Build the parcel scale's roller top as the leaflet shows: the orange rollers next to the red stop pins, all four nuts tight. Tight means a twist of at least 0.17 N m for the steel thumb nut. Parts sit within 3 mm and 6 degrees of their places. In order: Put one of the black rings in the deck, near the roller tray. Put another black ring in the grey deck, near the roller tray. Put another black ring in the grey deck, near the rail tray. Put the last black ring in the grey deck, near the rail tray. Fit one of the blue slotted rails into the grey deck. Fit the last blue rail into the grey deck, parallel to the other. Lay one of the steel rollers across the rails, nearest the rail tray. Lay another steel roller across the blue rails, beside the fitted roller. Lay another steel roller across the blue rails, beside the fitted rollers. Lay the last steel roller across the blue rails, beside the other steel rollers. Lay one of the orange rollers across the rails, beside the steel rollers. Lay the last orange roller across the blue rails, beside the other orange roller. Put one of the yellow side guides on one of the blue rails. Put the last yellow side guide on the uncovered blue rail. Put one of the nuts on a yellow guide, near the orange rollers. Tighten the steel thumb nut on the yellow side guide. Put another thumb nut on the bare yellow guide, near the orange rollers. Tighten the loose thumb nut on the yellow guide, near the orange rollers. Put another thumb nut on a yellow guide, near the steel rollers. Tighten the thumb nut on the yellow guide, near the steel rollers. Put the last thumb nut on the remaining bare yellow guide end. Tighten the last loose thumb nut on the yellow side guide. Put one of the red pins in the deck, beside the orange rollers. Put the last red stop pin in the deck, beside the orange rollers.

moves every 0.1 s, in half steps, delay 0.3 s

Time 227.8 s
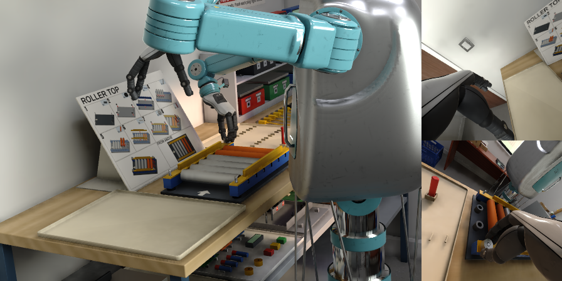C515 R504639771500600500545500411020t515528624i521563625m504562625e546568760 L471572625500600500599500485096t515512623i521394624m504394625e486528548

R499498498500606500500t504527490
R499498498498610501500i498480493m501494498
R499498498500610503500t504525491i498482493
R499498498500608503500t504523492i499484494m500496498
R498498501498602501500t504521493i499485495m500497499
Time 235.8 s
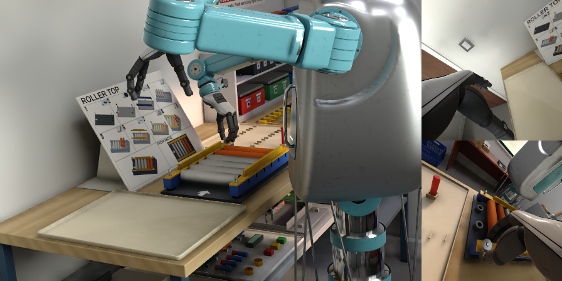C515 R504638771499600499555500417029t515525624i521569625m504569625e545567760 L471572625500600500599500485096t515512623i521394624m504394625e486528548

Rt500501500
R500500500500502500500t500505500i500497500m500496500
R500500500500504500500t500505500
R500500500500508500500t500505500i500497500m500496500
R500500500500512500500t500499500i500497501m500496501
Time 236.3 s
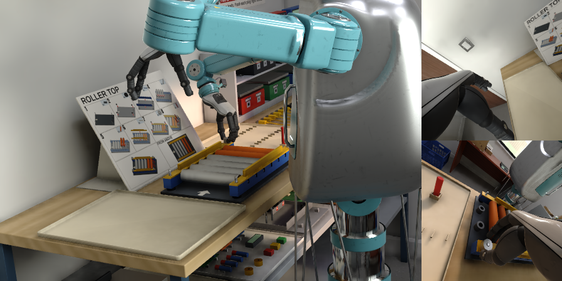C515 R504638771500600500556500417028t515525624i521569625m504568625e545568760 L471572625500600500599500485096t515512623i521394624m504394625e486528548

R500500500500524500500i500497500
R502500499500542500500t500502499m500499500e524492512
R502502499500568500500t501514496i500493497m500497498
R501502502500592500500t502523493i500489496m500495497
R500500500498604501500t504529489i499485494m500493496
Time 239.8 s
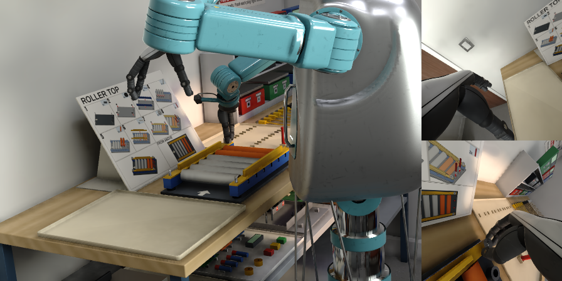C515 R504639771499600499518501598016t515531624i521563625m504560624e565560767 L471572625500600500599500485096t515512623i521394624m504394625e486528548

hold
Rt504521493i499485495
Rt504517495i499488496
R498498501500496500500t502506499i500495499m500499500
R498500501500492500500t500499500i500501500m500501500
R498500501500476500500t500499500i500501500m500501500
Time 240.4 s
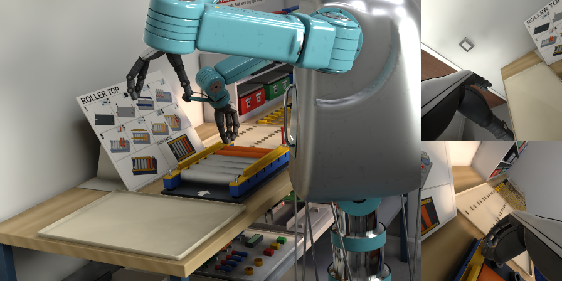C515 R504639771500600500548500588016t515531624i521564625m504560624e557565764 L471572625500600500599500485096t515512623i521394624m504394625e486528548

R498500501500454500500t500499500i500502500m500502500
R498500501500426500500t500498500i500502500m500502500
R500500500500404500500t500497500i500503500m500503500
R502500499500394500500t500497499i500501499m500503499
R503500498500390500500
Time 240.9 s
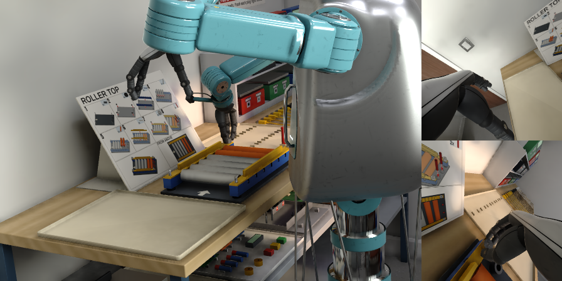C515 R503639772500600500525500597021t515528624i521566625m504563625e560563766 L471572625500600500599500485096t515512623i521394624m504394625e486528548

R500500497498388501500t501499500i500500501m500503500
R502500499498390501500i500501501
R503500500500404500500m500502501
R503500500500418500500
R502500499497426500500
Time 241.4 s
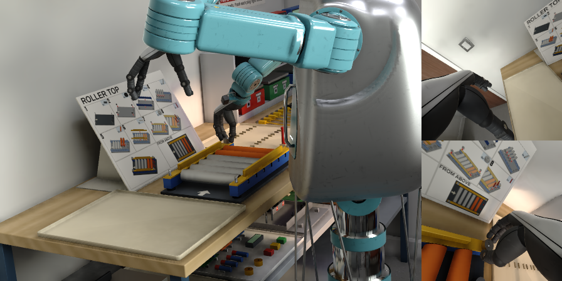C515 R503639771500600500434500575028t515525624i521568625m504567624e577551768 L471572625500600500599500485096t515512623i521394624m504394625e486528548

R501500502498444501500
R500500503500462503500
R500500500500470500500
R500500500500472500500
R500500500500472500500
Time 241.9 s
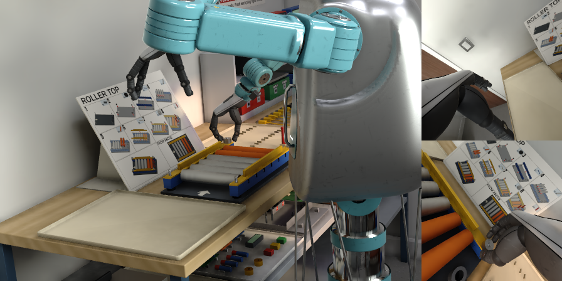C515 R504639771500600500401500517029t515525624i521568625m504569625e582544768 L471572625500600500599500485096t515512623i521394624m504394625e486528548

R501500502500472500500
R500500500500472500500
R500500500500472500500
R500500500500462500500
R499500498500450500500
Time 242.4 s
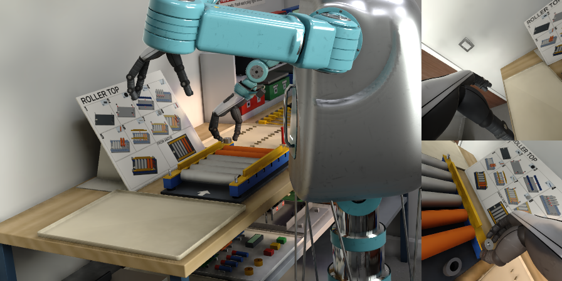C515 R504639771500600500400500492029t515525624i521568625m504569625e581544768 L471572625500600500599500485096t515512623i521394624m504394625e486528548

R499498498500444500500
R500500497500442500500
R500500500500426500500
R500500500500404500500
R500502500500392500500
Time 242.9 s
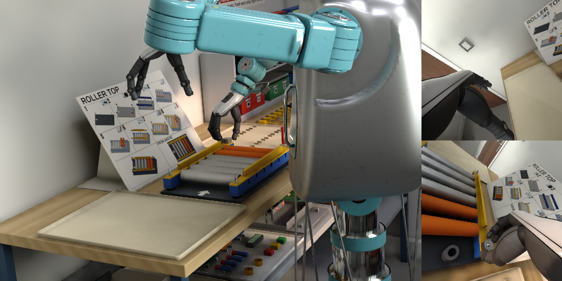C515 R504639771500600500410501456029t515525624i521568625m504569625e579547768 L471572625500600500599500485096t515512623i521394624m504394625e486528548

R501502502500390500500
R501502502502390499500
R501500502503390498500
R500500500503388498500e407522470
R498500501503394498500
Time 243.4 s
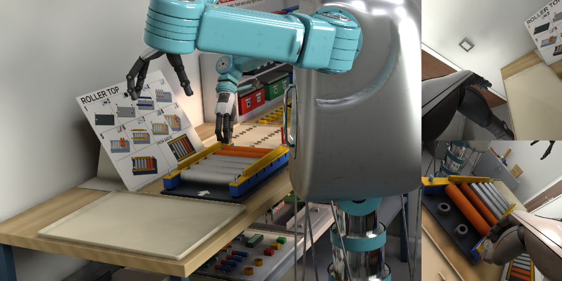C515 R504639771499600499478499402029t515525624i521568625m504568625e565561767 L471572625500600500599500485096t515512623i521394624m504394625e486528548

R500500503503430498500
R500502503502470499500
R501502502502494499500
hold
hold
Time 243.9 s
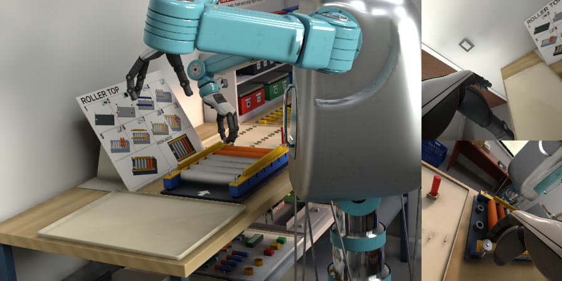C515 R504638771500600499556500417029t515525624i521568625m504568625e545567760 L471572625500600500599500485096t515512623i521394624m504394625e486528548

R498500501500502500500t500504500i500495500m500495500
R501500502500504500500
R500500500500508500500t500504500i500495500m500495500
R500500500500516500500t500502500i500498500m501500500
R500500500500530500500t501512497i500493498m500498499
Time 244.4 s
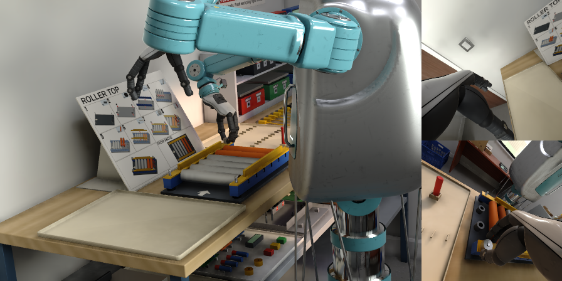C515 R504639771500600500555500416023t515527624i521565625m504565625e545567760 L471572625500600500599500485096t515512623i521394624m504394625e486528548

R500500500500548500500t502522493i499487495m500495498
R502500499500572500500t503524491i499485494m500494497
R500500497500592500500t503519493i499488495m500496498e573476527
R500498497500602500500
R499498498498604501500t504522493i499486495
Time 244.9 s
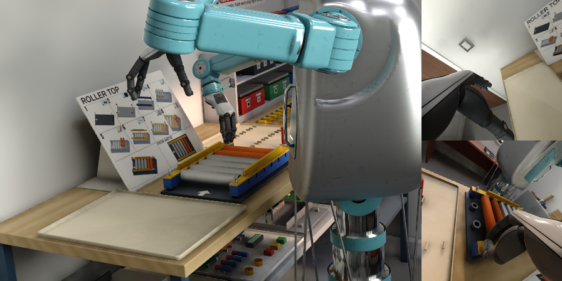C515 R504639772500600500530500404017t514530624i521562625m504562624e548567761 L471572625500600500599500485096t515512623i521394624m504394625e486528548

R499498498498602501500t505524491i499485494m501495498
R499498498500602503500t505526490i499484494
R499498498500602503500
R499498498498598501500t505525491i500484494
R499498498500574500500
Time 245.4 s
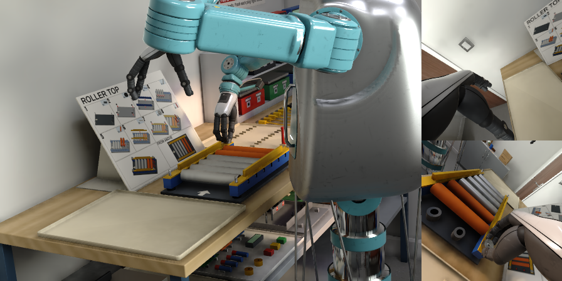C515 R504639771501600500443501418017t514530623i520562624m504561624e569559767 L471572625500600500599500485096t515512623i521394624m504394625e486528548

R499498498500546500500
R499498498500532500500t505523491
R500498500501530502500
R500498500501528502500t505522492i499486495
R500498500500528500500
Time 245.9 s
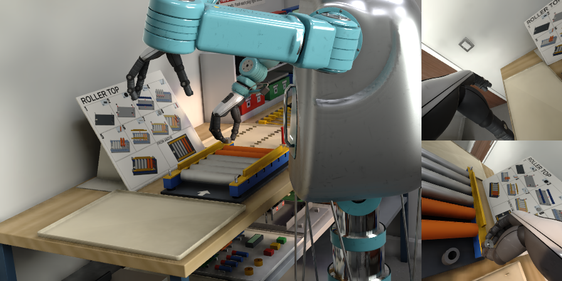C515 R504639771501600500404501472016t514531623i522562625m504562624e580546768 L471572625500600500599500485096t515512623i521394624m504394625e486528548

R500498500500530500500
R499498498500528500500t505518494i498487495m500496498
R499498498500526500500t505513496i498490497m500497499
R499498498500526500500t506516495i499489496
R500498500500528500500t506519494i499487495m500495498
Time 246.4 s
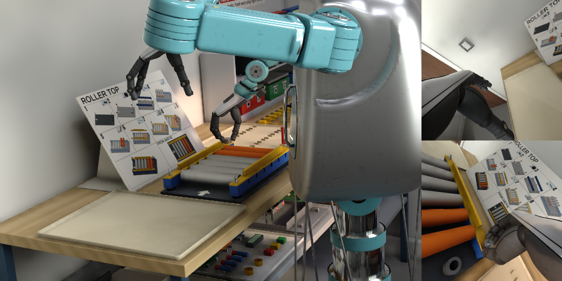C515 R504639771500600501400500500016t514531623i522562625m504562624e580542768 L471572625500600500599500485096t515512623i521394624m504394625e486528548

R500498500498528501500t506522492i499484494m500494497
R499498498500526500500t505522492
R499498498500526500500t505525491i499481493m500491497
R500498500500530500500
R500498500500546500500
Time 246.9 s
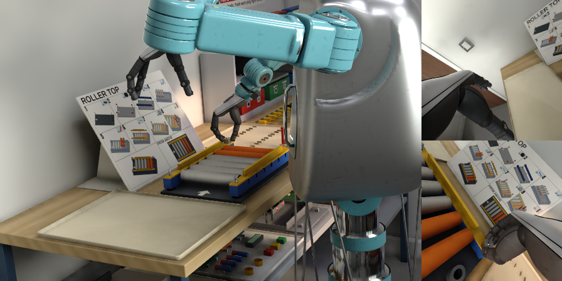C515 R504639771500600500402500521016t515531623i521563625m504562624e582543768 L471572625500600500599500485096t515512623i521394624m504394625e486528548

R498498501500560500500
R498498501500568500500t505522492i499483494m501493497
R498498501500570500500t505521493i499484495
R500500500502570499500t505519494i499485495m501494498
R500500500502570499500t505519494i499486495m501495498
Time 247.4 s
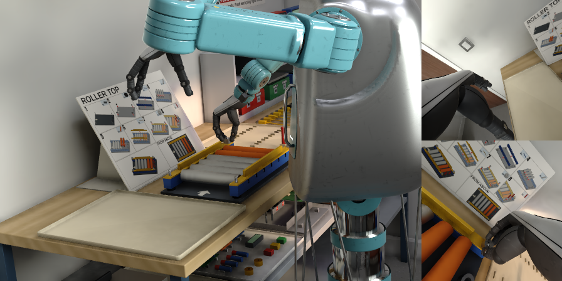C515 R504639771500600500417500556016t515531624i521562625m503561624e581545768 L471572625500600500599500485096t515512623i521394624m504394625e486528548

R500500500500570500500t505517495i499488496e462534499
R501500502499568498500t506516495i500489496
R501500502500568497500
R503500500500570497500i499490497
R503500500502570499500t508516495
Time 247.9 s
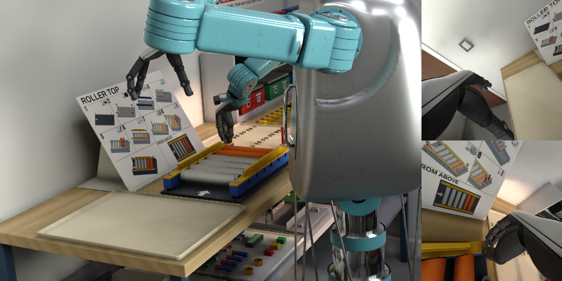C515 R503639771499600500466500594017t513530624i521562625m504563625e574554768 L471572625500600500599500485096t515512623i521394624m504394625e486528548

R503500500502568499500t508517495i498490496
R507500500499568498500m500491497
R510500497499562498500t501515495i499491497m500489496
R512500496500540497500t499515495i499490497m500488495
Rt496513496i499491497
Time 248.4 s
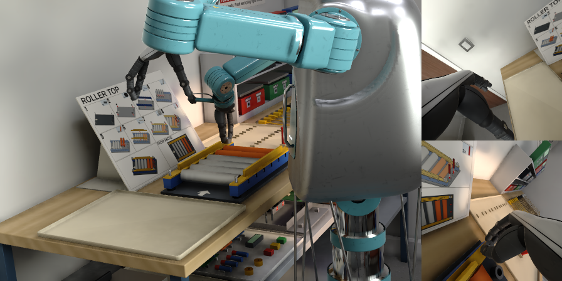C515 R502639772499600501526500597013t519534623i521559624m505564625e562562766 L471572625500600500599500485096t515512623i521394624m504394625e486528548

R510500493t496512496i499492497
Rt496511497i499494498
Rt496509497i499496498m500492497
Rt498504499i500498499m500496499
R510502493498498497500t500501500i500499500m501500500
R509502496498496497500t500499500i500501500m500501500
R509502496499492498500t499499500m500501500
R506502495499478498500t499498499i499501499m500502499
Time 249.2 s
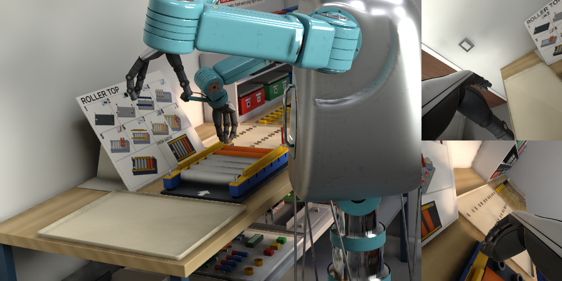C515 R502639772499600501548499588012t520534624i522558624m504564625e557566764 L471572625500600500599500485096t515512623i521394624m504394625e486528548

R505502496499460498500t498497500i499502500m500503500
R505502496499442498500t495494500i499506500m500503500
R503502498500426500500t493493500i499507500
R502500499500418500500t494495501i499507500
R500500500500416500500t497498501i500503501
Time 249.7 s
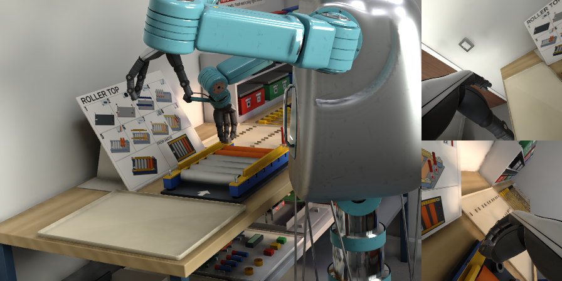C515 R503639772500600501535500594019t522531623i522563625m504567625e560564765 L471572625500600500599500485096t515512623i521394624m504394625e486528548

R502500499498416501500i500500501
R500500497497416500500
R500498497500438500500
R500500500500470500500
R500500500
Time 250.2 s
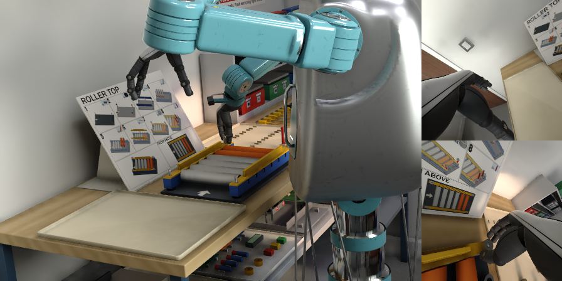C515 R503639771500600500466500594030t515524625i521570626m504568625e573555768 L471572625500600500599500485096t515512623i521394624m504394625e486528548

hold
hold
hold
hold
R498502501
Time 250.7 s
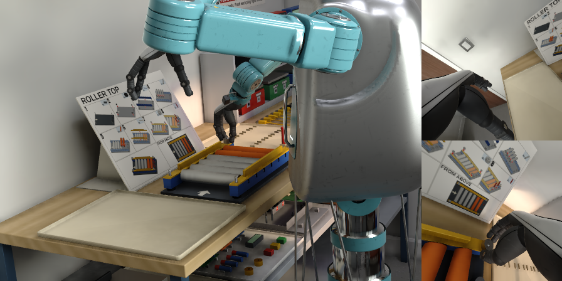C515 R503639771500600500441500581029t515525625i521569626m504568625e577550768 L471572625500600500599500485096t515512623i521394624m504394625e486528548

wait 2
Rt500502500i500498500m500499500
R500502500500502500500t500506500i500493500m500495500
R500502503500504500500t500506500
R500500503500506500500t500506500i500493500m500495500
R500500503500510500500t500502499i500497499m500499500
R501500502500522500500t501513496i500491497m500497499
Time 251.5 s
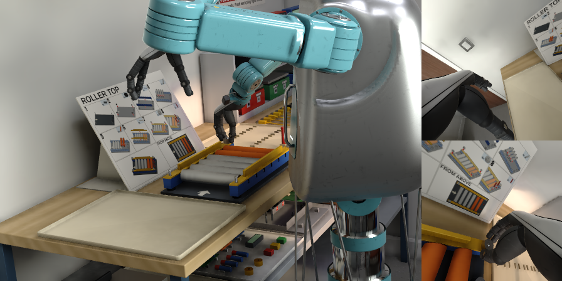C515 R503639771500600500441500581025t515527625i521567626m504567625e577551768 L471572625500600500599500485096t515512623i521394624m504394625e486528548

R501500502500536500500t502523492i499486494m500494497
R500500500500548500500t503527490i499483494m500493497
R500500503500558500500t503528490i499482493m500493497
R500498503502564499500t505528489i499482493m500492497
R502498503502564499500t508528490e454528492
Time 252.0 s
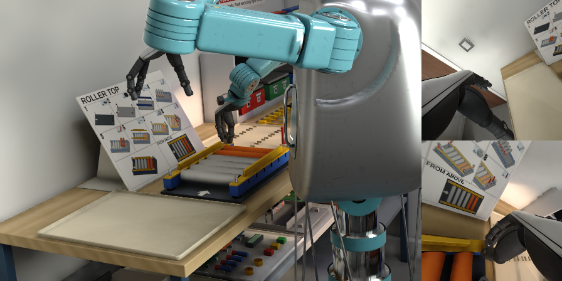C515 R503639771500600500459500591017t514530624i521562625m504562625e573555768 L471572625500600500599500485096t515512623i521394624m504394625e486528548

R504500502502564499500t510526491i498485495
R504498502502564499500t513524492i498487495m501492497
R506500501500566500500t514522493i499490496m501493497
R506500501499562498500t515520494i499491496m500493497
R504500499499540498500t516518494i498492497m500493497
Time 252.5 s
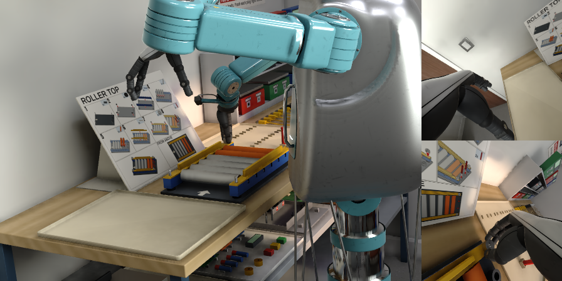C515 R503639772500600500514500599015t507531624i522559625m504563625e562562766 L471572625500600500599500485096t515512623i521394624m504394625e486528548

Rt510517495i498493498
Rt502517494i498492497m500490496
Rt496514495i499490496m500488495
Rt495512496
Rt497506498i499495498m501494498
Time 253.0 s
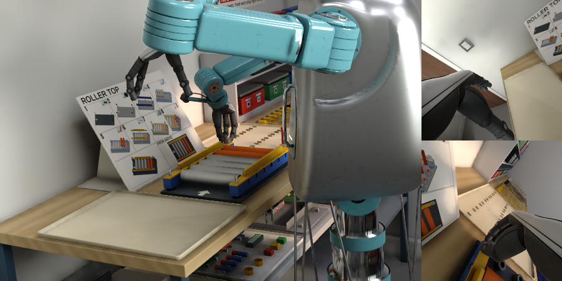C515 R502639773499600500548500588008t523537622i521557624m504564625e557566764 L471572625500600500599500485096t515512623i521394624m504394625e486528548

Rt501500500i500501500m501501500
Rt500499500i500502500m501502500
Rt500499500i500502500m500502500
Rt499498500i500501500m500502500
Rt498498500i499501500m500503500
R505500496t494489501i499510500m500507500
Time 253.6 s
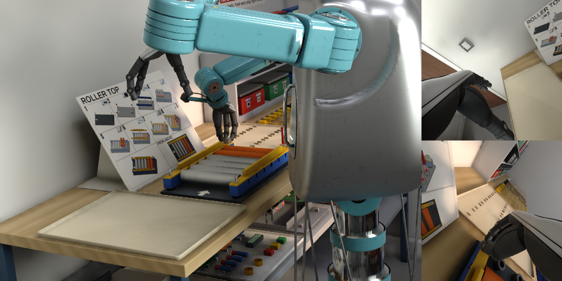C515 R503639772500600500548500588011t525537623i522560625m504565625e557566764 L471572625500600500599500485096t515512623i521394624m504394625e486528548

Rt490486501i499512500m500505500
Rt488486501i500510500
Rt494494501i500503500
R498492501500498500500t498499500
R500476500500496500500t501502500
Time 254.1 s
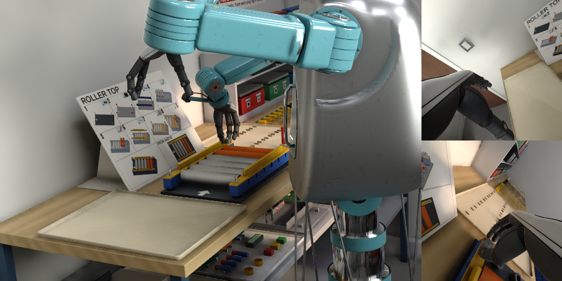C515 R504639772500600500548500588034t517523624i521572625m504572625e558566764 L471572625500600500599500485096t515512623i521394624m504394625e486528548

R501466502500480500500
R501464504500456500500
R502468513500440500500
R506472521500434500500
R509480526500432500500
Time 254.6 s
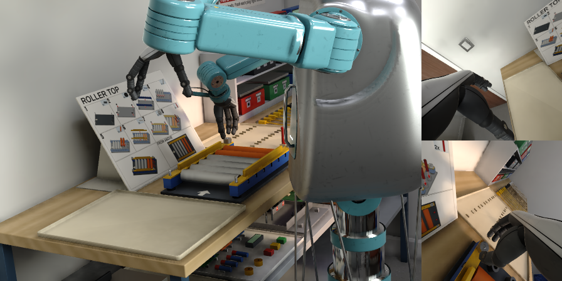C515 R503634772500600500538500592035t515522624i521572625m504572625e559563765 L471572625500600500599500485096t515512623i521394624m504394625e486528548

R510486530500432500500
R511490534500440500500
R512492539498456501500
R510496533498472501500
R506498518
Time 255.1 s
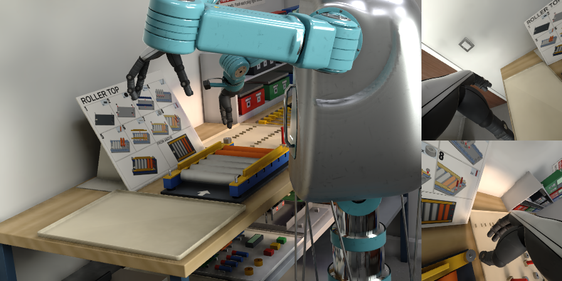C515 R505628778501600501479500598035t515522624i521572625m504572625e574551768 L471572625500600500599500485096t515512623i521394624m504394625e486528548

hold
hold
hold
B496499496
B486493487
B472485474
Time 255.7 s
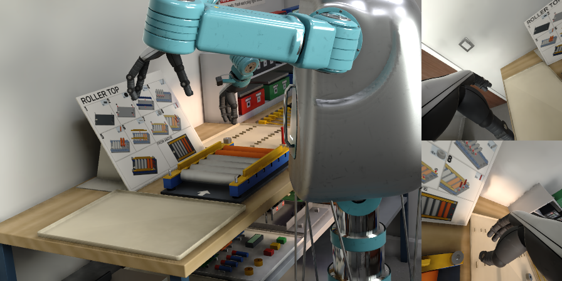C515 R507627784500600500463500593035t515522624i521572625m504572625e581545768 L471572625500600500599500485096t515512623i521394624m504394625e486528548

B460480463
B453477457
B454478458
B462481465
B475488476
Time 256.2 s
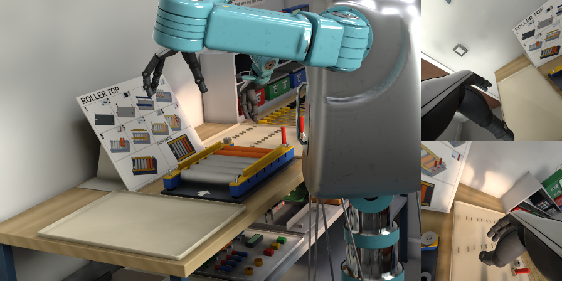C515 R529627792500600500470500595035t515522624i521572625m504572625e602545771 L482572636500600500598500478096t515512623i521394624m504394625e492528558

R494500499502500499500 B490495490
hold
hold
hold
hold
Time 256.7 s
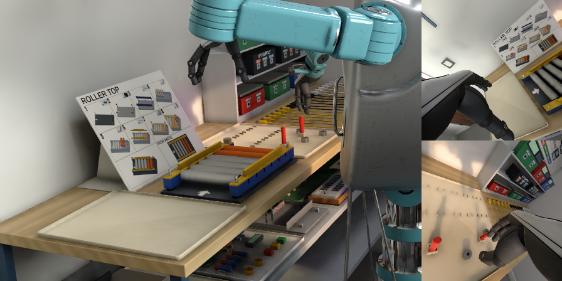C515 R567627802500600500480500598035t515522624i521572625m504572625e636545773 L503571652499600500595500468096t515512623i521394624m504394625e503528574

hold
hold
hold
hold
hold
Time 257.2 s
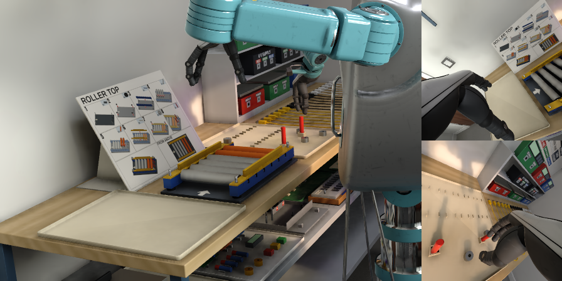C515 R565627801500600501480500598035t515522624i521572625m504572625e635545773 L501572651500600500595500468096t515512623i521394624m504394625e502528573

hold
hold
Re504508499 Le498500501
hold
hold
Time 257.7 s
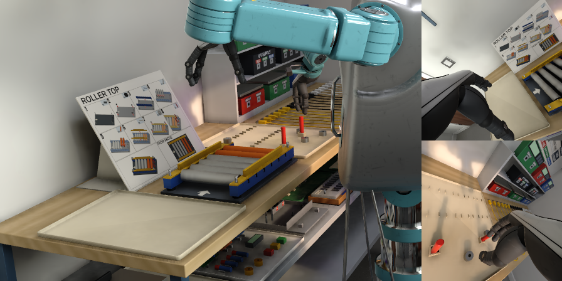C515 R565627801500600501480500598035t515522624i521572625m504572625e635545773 L501572651500600500595500468096t515512623i521394624m504394625e502528573

hold
hold
hold
hold
hold
hold
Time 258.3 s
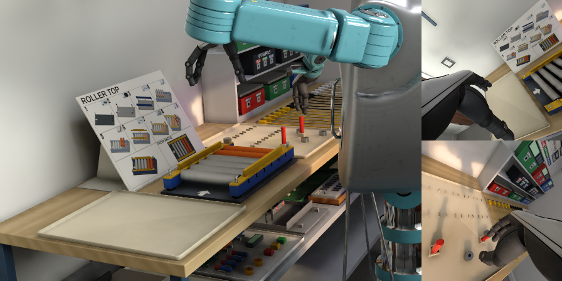C515 R565627801500600501480500598035t515522624i521572625m504572625e635546773 L501572651500600500595500468096t515512623i521394624m504394625e502528573

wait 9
R502526499
R503552498
R502568496
R502568499
R500568497498500501500
R502564499
R500548500
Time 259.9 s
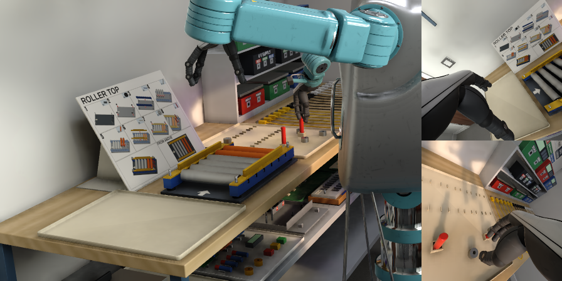C515 R565636801501600500480500598035t515522624i521572625m504572625e633549774 L501572651500600500595500468096t515512623i521394624m504394625e502528573

R500534500
R502518499
hold
hold
Rt500502500i500499500m500499500
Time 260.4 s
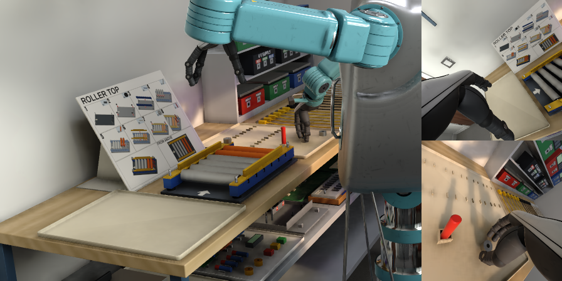C515 R565650801500600500480500598035t515522624i521572625m504572625e627556774 L501572651500600500595500468096t515512623i521394624m504394625e502528573

Rt500506499i500497499m500498499
Rt500509498i500495499m500497499
Rt500507499e508510497
Rt500495501i500502501m500501501
Rm500502501e509514496
Ri500504501
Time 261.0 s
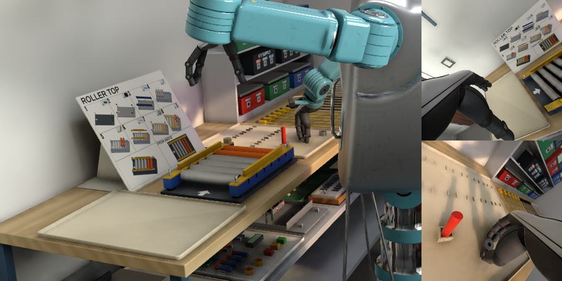C515 R566651801500600500480500598025t515529623i521568624m504569624e628557774 L501572651500600500595500468096t515512623i521394624m504394625e502528573

Re509514496
hold
R500502500e511518494
Re514522492
Re517526489
